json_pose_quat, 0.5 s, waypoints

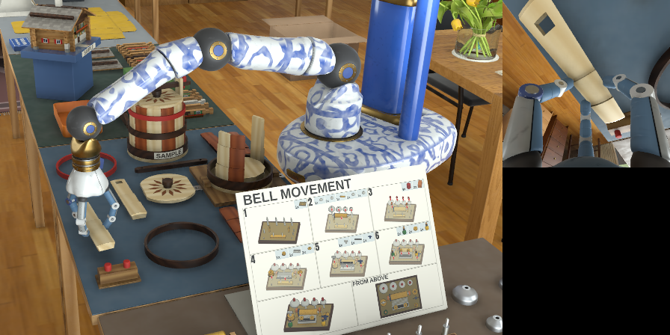R 666 -188 48, 1 0 -100, -19 98 -1, 45, tips 0 -30 146, 31 18 147, -23 12 145. Base. Camera 1388 1047 899, -63 -63 -44, -72 69 4
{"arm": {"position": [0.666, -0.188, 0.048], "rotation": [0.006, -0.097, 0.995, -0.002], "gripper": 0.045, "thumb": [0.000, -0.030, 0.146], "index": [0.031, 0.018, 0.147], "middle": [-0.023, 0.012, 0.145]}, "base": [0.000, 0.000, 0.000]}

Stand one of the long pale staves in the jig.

{"arm": {"position": [0.666, -0.188, 0.157], "rotation": [0.005, -0.096, 0.995, -0.002], "gripper": 0.031, "thumb": [0.000, -0.022, 0.143], "index": [0.017, 0.005, 0.142], "middle": [-0.016, 0.014, 0.143]}}
